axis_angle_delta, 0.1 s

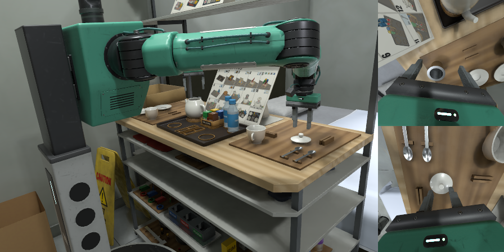R 633 -418 78, 0 0 -100, -20 98 0, 40. L 706 302 146, -1 -1 -100, -81 58 0, 94. Base. Camera -306 -942 427, 58 76 -30, 78 -63 -8

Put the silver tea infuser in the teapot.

right position: 0.0 0.0 0.0; rotation: -0.32 0.93 -0.17 0.1
left position: 2.8 3.3 -1.2; rotation: 0.04 -0.05 -1.00 7.2
base: 0.0 0.0 0.0
